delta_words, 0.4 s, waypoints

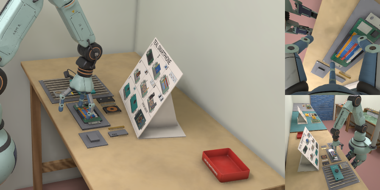R -201 862 1686, -18 98 -7, 90 19 38, 110, tips 0 -63 147, 55 32 147, -55 32 147. Base. Camera 907, 3 42 91, 100 -7 0

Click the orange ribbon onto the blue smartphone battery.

R right 15 down 3 near 37 tipaway 0 open 1t500500500i500500500m500500500 B499500500
